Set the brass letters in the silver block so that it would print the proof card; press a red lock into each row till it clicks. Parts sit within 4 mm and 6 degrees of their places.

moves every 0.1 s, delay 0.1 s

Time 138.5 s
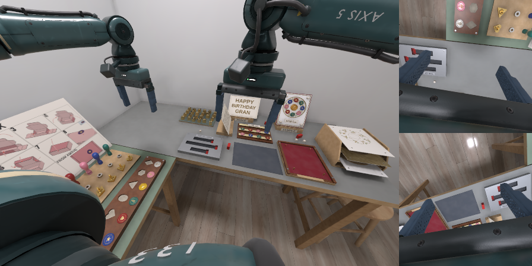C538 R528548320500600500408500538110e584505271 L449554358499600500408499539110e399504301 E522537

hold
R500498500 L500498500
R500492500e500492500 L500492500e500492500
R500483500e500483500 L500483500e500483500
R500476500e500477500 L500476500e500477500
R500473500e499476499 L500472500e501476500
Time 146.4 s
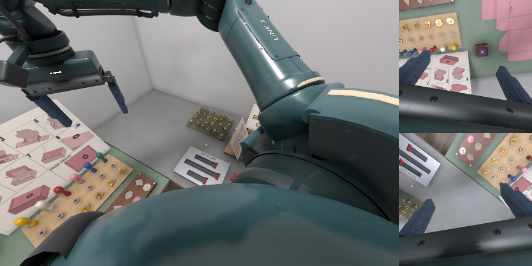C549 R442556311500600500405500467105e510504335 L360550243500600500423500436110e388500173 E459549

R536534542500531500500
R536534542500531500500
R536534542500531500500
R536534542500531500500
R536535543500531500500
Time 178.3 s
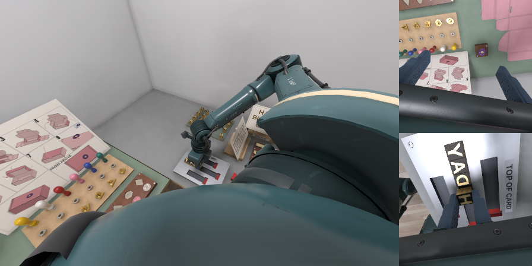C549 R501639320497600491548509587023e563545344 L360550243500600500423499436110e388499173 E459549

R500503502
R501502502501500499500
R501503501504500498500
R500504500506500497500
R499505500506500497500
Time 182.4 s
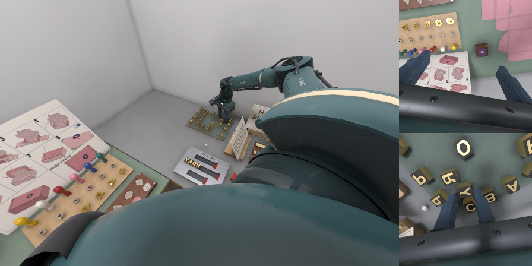C549 R536638398500600500434500575030e569545342 L360550243500600500423499436110e388499174 E459549

R500510500500499500500
R500503500
hold
R500500500500500500470
R500500500
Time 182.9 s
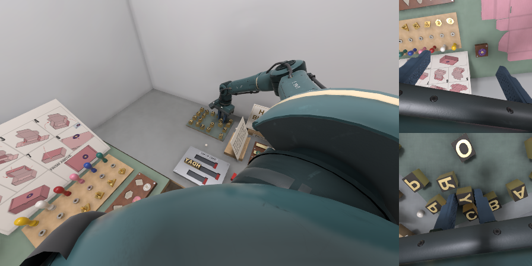C549 R536643398500600500433500575030e567548342 L360550243500600500423499436110e388499174 E459549

hold
hold
hold
hold
R500483500e506488499
R499468497500502500500
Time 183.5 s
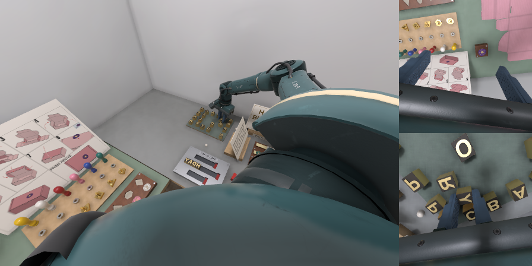C549 R536643397500600500433500574023e567548342 L360550243500600500423499436110e388499173 E459549

R492469484500509500500
R484483469500516500500
R476493456500523500500
R473498449500528500500
R470500444499531500500
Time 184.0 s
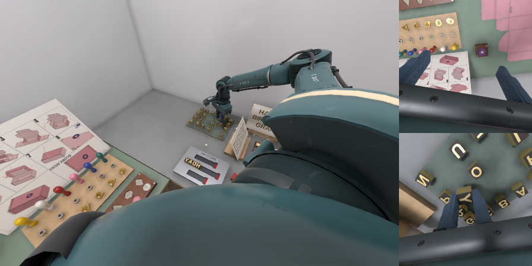C549 R528632384500600501455500589023e575540339 L360549243500600500423499436110e388499173 E459549

R469500443499532500500
R469500443499532501500e497497502
R469500442500532501500
R469501442500532500500
R471502445499531500500
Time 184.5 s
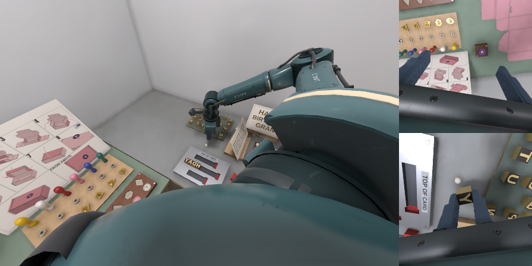C549 R512632354500600501510499600023e576539339 L360550243500600500423499436110e388499174 E459549

R474504451499527501500
R478507460500522501500
R486509474500515500500
R493509486499509500500
R497506495e494501502
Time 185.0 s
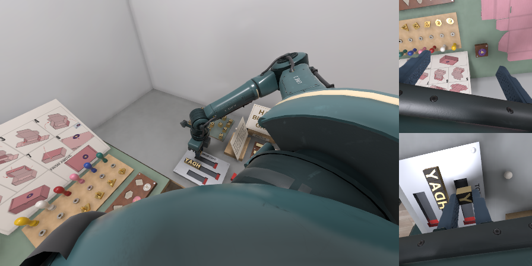C549 R501635333500600500547499588023e566543343 L360550243500600500423499436110e388499174 E459549

R499502499e496499501
Re499499500
hold
hold
R499507501495500502500
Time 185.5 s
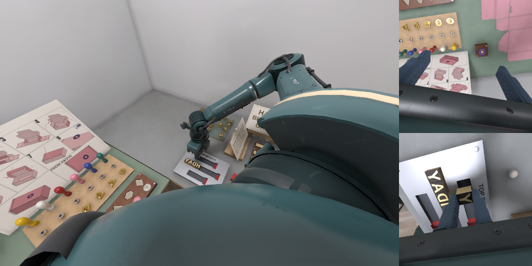C549 R500637333500600500548500588023e564544344 L360550243500600500423499436110e388500173 E459549

R497512501490500504500
R498511502492500503500
R499506502
R500503501
R501502502501500500500
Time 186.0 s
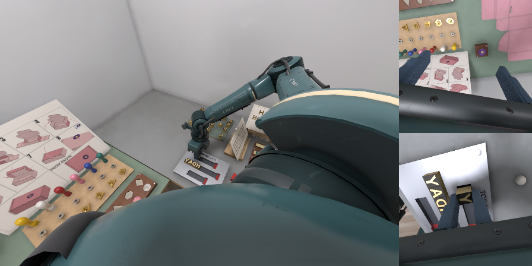C549 R499641333496599490548510587023e564546343 L360550243500600500423499436110e388500173 E459549

R501502501504500498500
R500504500506500497500
R500505500506501496500
R499505500505501497500
R499503500503500499500
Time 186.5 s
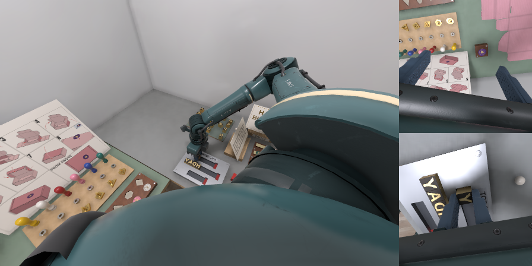C549 R499643333501600498549502587023e562547344 L360550243500600500423499436110e388500173 E459549

R498502501
hold
hold
hold
R500501500500500500510
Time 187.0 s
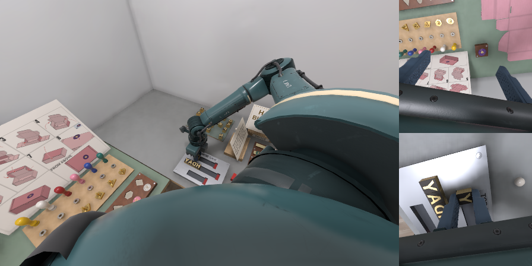C549 R499643334501600500549500587023e560547345 L360550243500600500423499436110e388500174 E459549

R500501500500500500507
hold
hold
R500494500
R500483500
